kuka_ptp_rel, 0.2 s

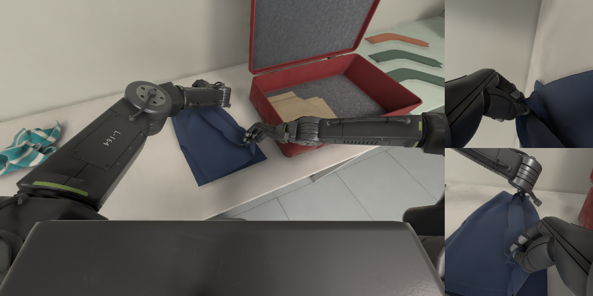R joints 92 59 -126 121 49 -8 80, 422 -93 833, -24 61 -75, 93 37 0, 0, tips 11 40 100, 19 49 106, 3 49 106, -11 43 104, -23 42 92. L joints 80 -3 -123 45 34 -74 74, 698 116 807, 19 66 -73, -95 -6 -31, 0, tips 15 -34 105, 18 -47 107, 4 -45 106, -10 -39 103, -24 -40 92. Torso joints 660. Base. Head 0 60. Camera 121 -1 1313, 50 0 -87, 0 -100 0

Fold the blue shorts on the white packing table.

R: PTP_REL {A1 0.44, A2 0.10, A3 -0.56, A4 -0.30, A5 -1.37, A6 -2.64, A7 -1.04}
L: PTP_REL {A1 -1.06, A2 -0.27, A3 1.21, A4 -0.61, A5 -2.75, A6 0.83, A7 -0.02}
